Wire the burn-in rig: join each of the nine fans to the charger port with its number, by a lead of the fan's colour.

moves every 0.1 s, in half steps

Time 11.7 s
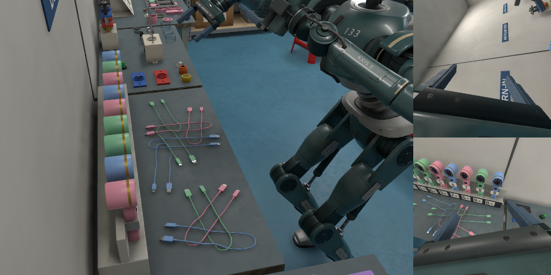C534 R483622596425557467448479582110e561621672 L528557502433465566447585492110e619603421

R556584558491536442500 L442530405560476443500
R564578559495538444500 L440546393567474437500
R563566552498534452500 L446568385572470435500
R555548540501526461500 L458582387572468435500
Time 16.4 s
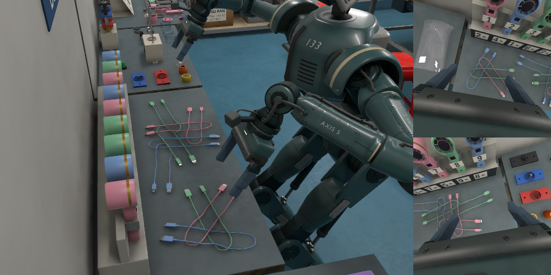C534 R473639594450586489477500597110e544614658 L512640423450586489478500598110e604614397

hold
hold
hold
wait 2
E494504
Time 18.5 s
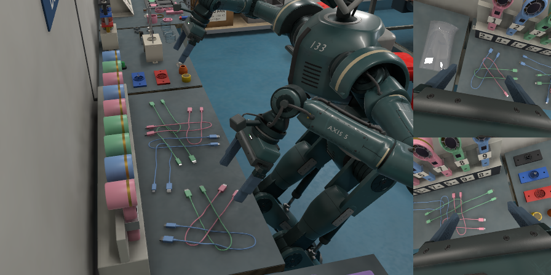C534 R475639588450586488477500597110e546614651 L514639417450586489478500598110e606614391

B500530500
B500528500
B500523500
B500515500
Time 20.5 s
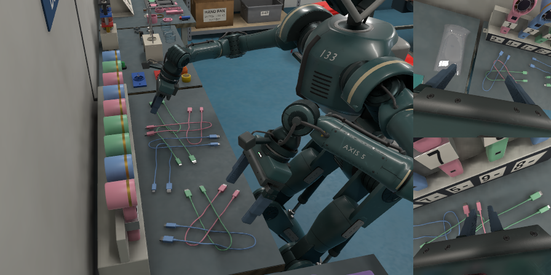C534 R453677554457590496488499599025e525640612 L517639404450586489478500598110e609614378

R475530482
R488516491500502500500
hold
hold
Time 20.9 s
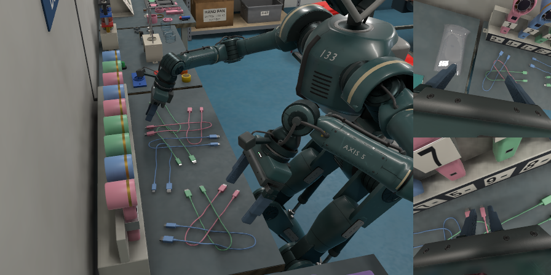C534 R449682552458591496489499599025e523642609 L517639404450586489478500598110e609614378

R500498500
R500502500
R500512498500498500500
R502522498
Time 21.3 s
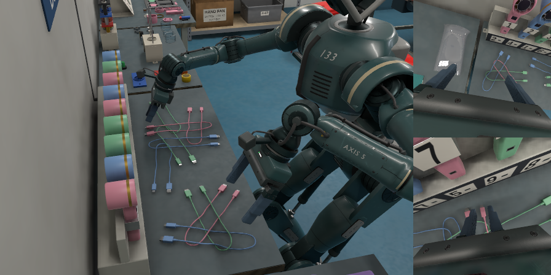C534 R449683552458591496488499599025e523642609 L517639404450586489478500598110e609614378

R502530498500498498500
R502530498500498498500
R503530497500496500500
R504526499
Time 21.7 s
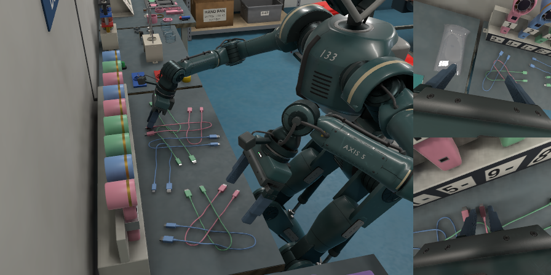C534 R450689551459591495486499599025e524644608 L517639404450586489478500598110e609614378

R502516498
hold
R500500500
R500500500500500500474
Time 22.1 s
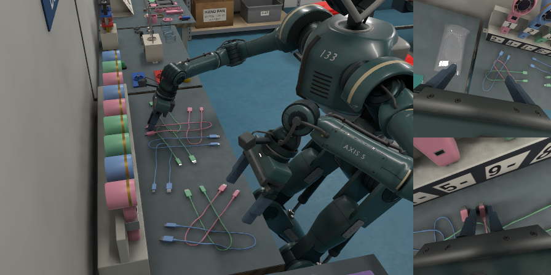C534 R450691551458591495486499599025e525645608 L517639404450586489478500598110e609614378

hold
R500500500
hold
hold
hold
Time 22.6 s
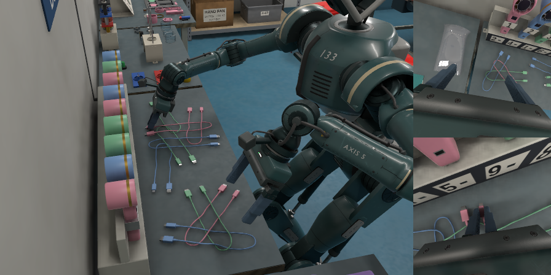C534 R450691551458591495486499599011e525645608 L517639404450586489478500598110e609614378

R505480503500504500500e495486505
R514462509500510500500
R526458529502526500500
R539470552502540502500
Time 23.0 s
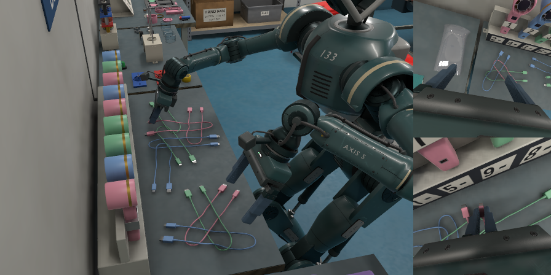C534 R453685554458591499495499600011e525642611 L517639404450586489478500598110e609614378

R550486577502552502500
R557496593501558504500
R562500598503562503500
R564500599503562503500
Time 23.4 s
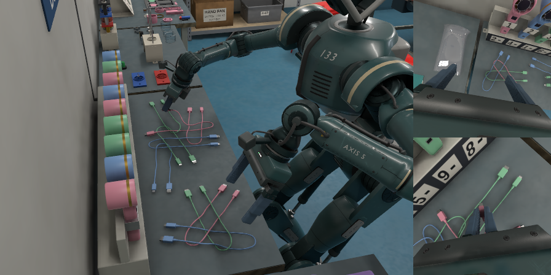C534 R465683572458589518535497594011e533640621 L517639404450586489478500598110e609614378

R562500598503562503500
R564502597503562505500
R562502594503562505500e540462542
R561504590501560504500e539460538
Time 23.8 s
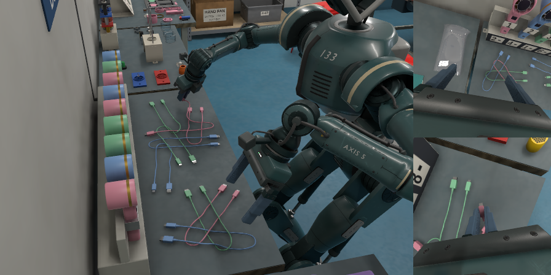C534 R478683592467587537572497570011e543634630 L517639404450586489478500598110e609614378

R550510575502552502500
R537520556502542502500
R519530533502530500500
R507536516502520500500
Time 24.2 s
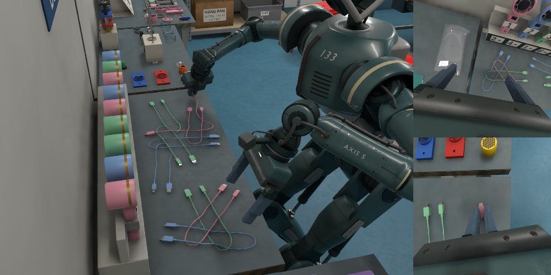C534 R486686604479586547590498544011e547631634 L517639404450586489478500598110e609614378

R499532504500510500500
R498524502500504500512
R500512500
hold
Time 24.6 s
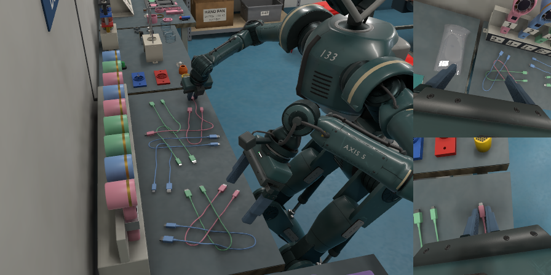C534 R486691605481585548592498540020e547634633 L517639404450586489478500598110e609614378

hold
hold
hold
R503484497500496498507
R503466488500492498500
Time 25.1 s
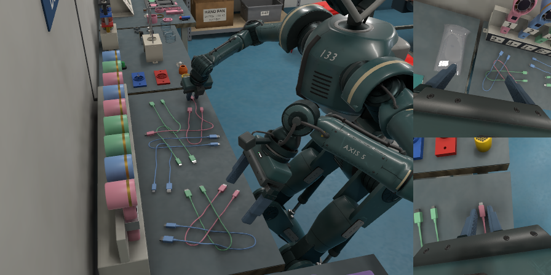C534 R486690604481585548591498540024e547633633 L517639404450586489478500598110e609614378

R485462466498478500500
R466476441498464498500
R453488419497450495500
R445492407497442495500
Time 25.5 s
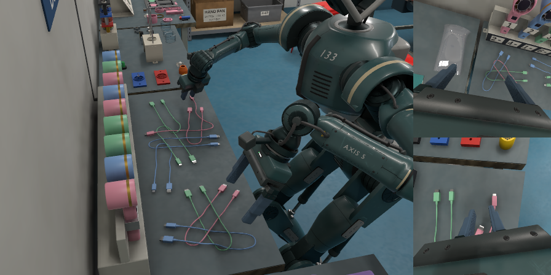C534 R480685593472587541579497561030e543636629 L517639404450586489478500598110e609614378

R442492403497440495500
R443494401498440498500
R443494399498440498500e455514457
R444494397497438495500
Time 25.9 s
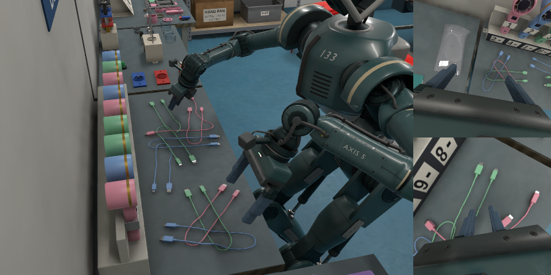C534 R468684573461589525546496589030e533641620 L517639404450586489478500598110e609614378

R445492399497438495500
R447494400497440495500
R450494404497442497500
R455494412497446497500
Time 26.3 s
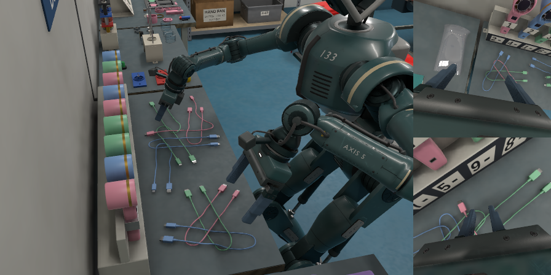C534 R457682552458591504505498600030e524643610 L517639404450586489478500598110e609614378

R464496432498458498500
R476496453498472498500
R487498476500486500500
R496500491500494500500
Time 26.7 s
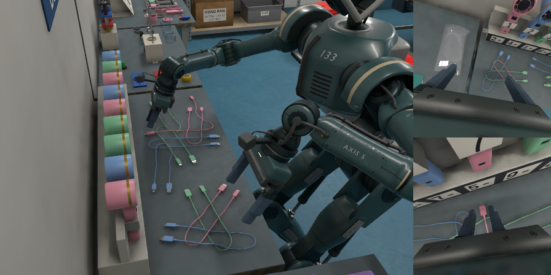C534 R451682541460591494482499598030e520643603 L517639404450586489478500598110e609614378

hold
hold
R502512502
R502524502500500498500
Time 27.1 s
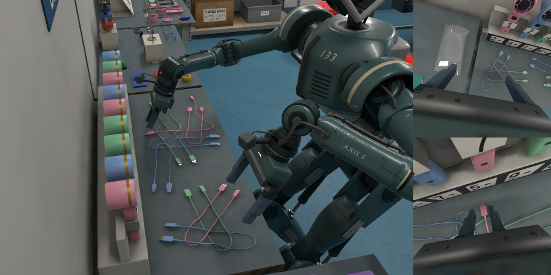C534 R451682541460591493481499598030e520643603 L517639404450586489478500598110e609614378

R502532500
R502532498501500496500
R502530498
R502526500500500498500
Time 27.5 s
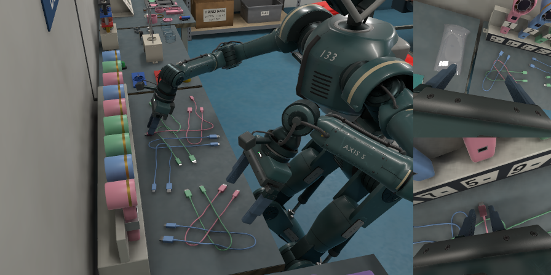C534 R452689541462592494481499598030e520645602 L517639404450586489478500598110e609614378

R502516500
hold
R500500500
R500500500500500500470
hold
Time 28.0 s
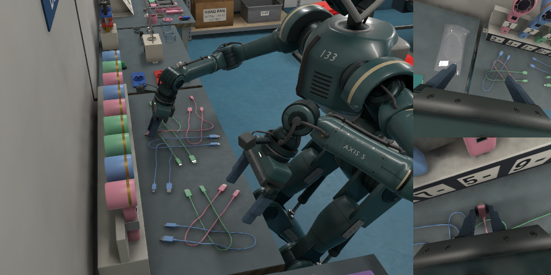C534 R452691541462592494481499598029e521646602 L517639404450586489478500598110e609614378

hold
hold
hold
hold
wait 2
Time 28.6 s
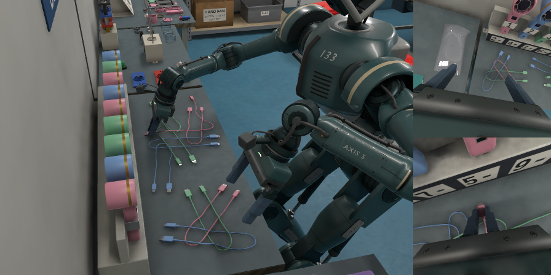C534 R452691541462592494481499598016e521646602 L517639404450586489478500598110e609614378

R505480503500508500500
R510464509500516502500
R515460522499530504500
R519472535501542504500e505492515
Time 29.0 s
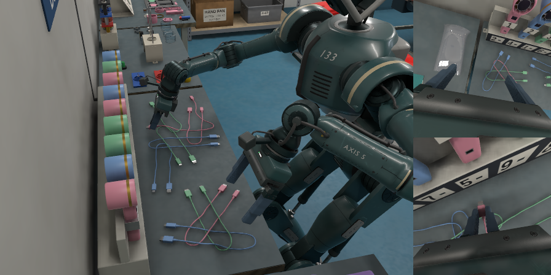C534 R454684544460592500497499600016e521645603 L517639404450586489478500598110e609614378

R520484548503552505500
R520494554503558507500
R522500556503560507500
R522500556503560507500
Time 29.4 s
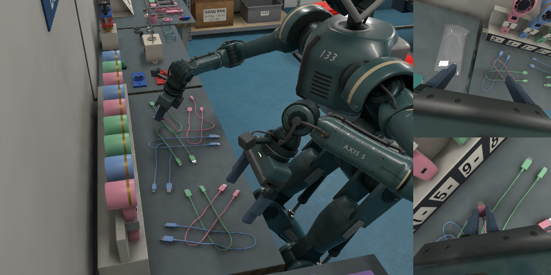C534 R459683555459589519537497593016e523645606 L517639404450586489478500598110e609614378

R519502552503558507500
R516508545503556507500
R514518538503548505500
R511528533503540505500
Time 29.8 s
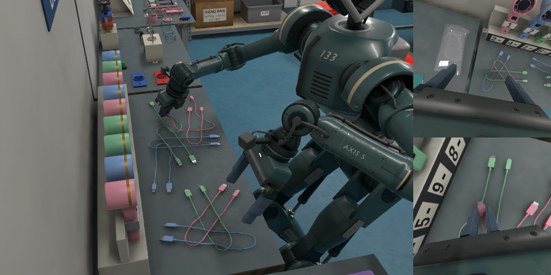C534 R462685564465587535569498573016e524648605 L517639404450586489478500598110e609614378

R505530522503532503500e500508492
R502526509502522502500
R500522502502512500500
R500520500500504500510
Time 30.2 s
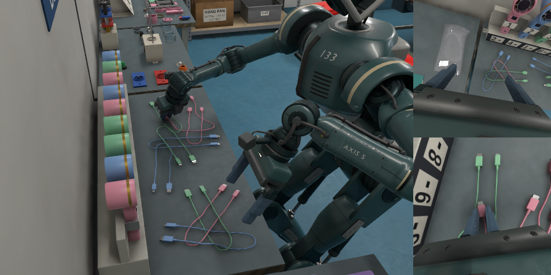C534 R462690566469586542578498562016e524650603 L517639404450586489478500598110e609614378

R500512500500500500509
hold
hold
hold
hold
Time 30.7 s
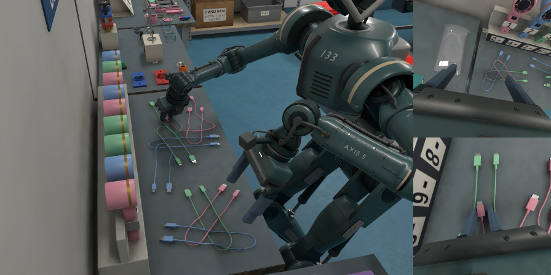C534 R463691567469585542579498562023e525650603 L517639404449586489478500598110e609614378

R497486493500488500511
R503468488500474500500
R512466482500460500500
R521474480500450502500
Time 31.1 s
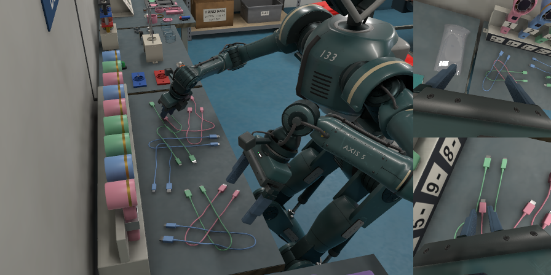C534 R464685564461586535564498577026e525648607 L517639404450586489478500598110e609614378

R521488478500442502500
R519494482500438502500
R517498481500436502500
R517496481500436502500
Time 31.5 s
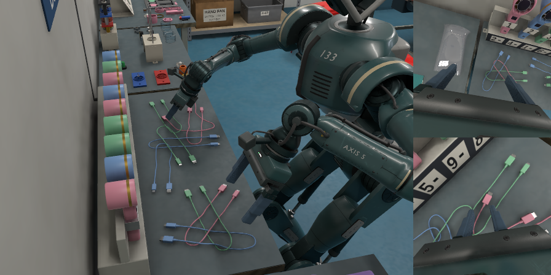C534 R468684560449585513525499597035e532644617 L517639404450586489478500598110e609614378

R517496481500438502500e529464546
R519496482500438502500e529462544
R521498480500438502500e528462539
R523498479500438502500
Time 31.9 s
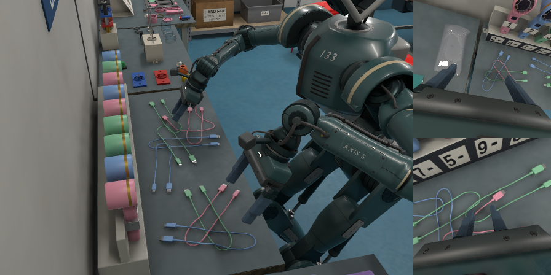C534 R472684556448585490480500598035e538637626 L517639404450586489478500598110e609614378

R525498479500438502500
R527498480500438502500
R527498480500438502500
R527498480500438502500
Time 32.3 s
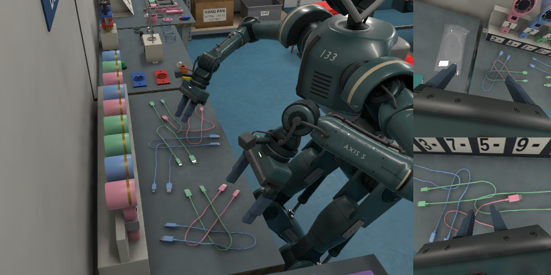C534 R478683552457584467440501580035e543630632 L517639404450586489478500598110e609614378

R527496482500438502500
R528498484500436502500
R529498482500436502500
R529498482500438502500
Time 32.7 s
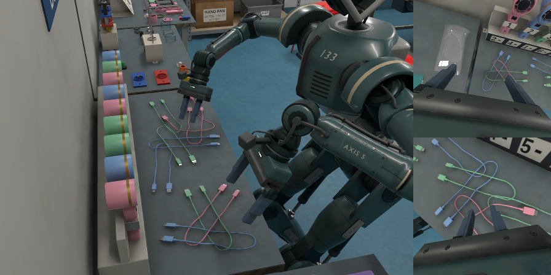C534 R484683548476583450411501545035e544627633 L517639404450586489478500598110e609614378

R529498480498438502500
R529500480498436500500
R529500480498436500500
R529500480498436500500
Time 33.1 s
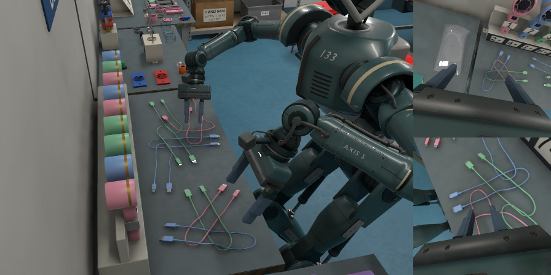C534 R490682544501582443400502502035e541629631 L517639404450586489478500598110e609614378

R529498482498438500500
R528498484498438498500
R528498484498438500500
R528500484498438500500
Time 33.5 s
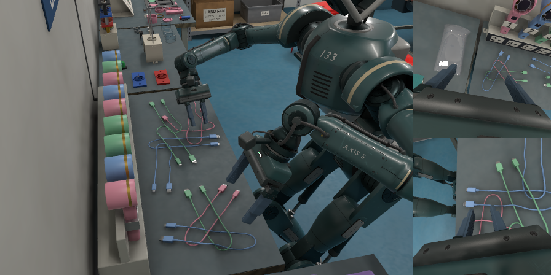C534 R496682540527580447409503458035e534634625 L517639404450586489478500598110e609614378

R528500486500438500500
R527500488500436500500
R527500488498436500500e459508454
R527498488498438498500
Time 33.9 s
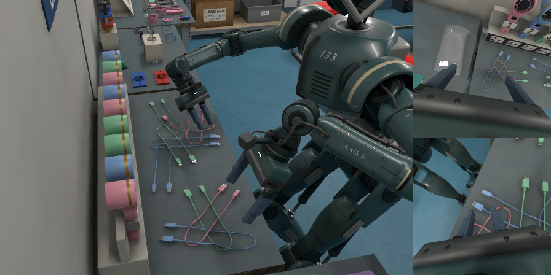C534 R502681538549579463437502422035e526638615 L517639404450586489478500598110e609614378

R525498489498442498500
R521500490498446500500
R516500493498456500500
R511500496498470500500
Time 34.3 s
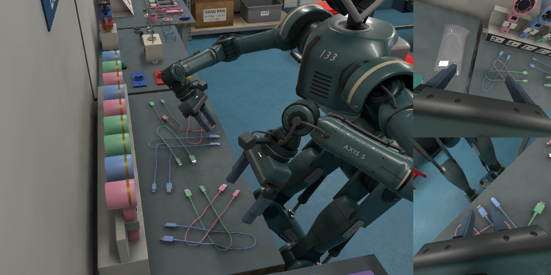C534 R506681536560578481469501405035e520639606 L517639404450586489478500598110e609614378

R506500499500484500500
hold
R500500500
hold
hold
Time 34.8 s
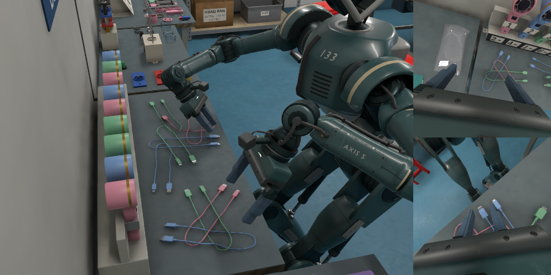C534 R506681536560578484473502404035e519639604 L517639404450586489478500598110e609614378

R500506500501498506500
R502512500503492513500
R504520499505490515500
R502524498503490515500
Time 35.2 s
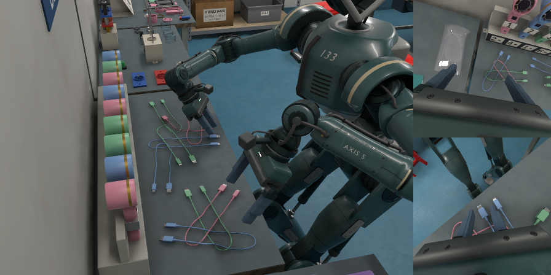C534 R507684536554583489478502403035e519639605 L517639404450586489478500598110e609614378

R502528500502494511500
R502530500
R502532500
R500528500
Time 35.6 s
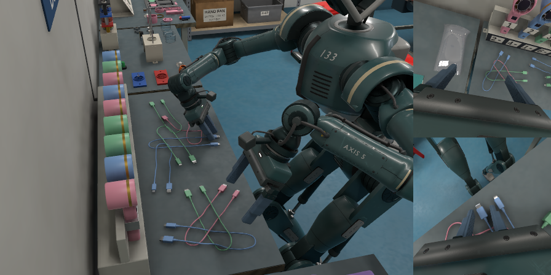C534 R507690536552585490479501402035e520641604 L517639404450586489478500598110e609614378

R498516500
hold
R500508500500500500465
hold
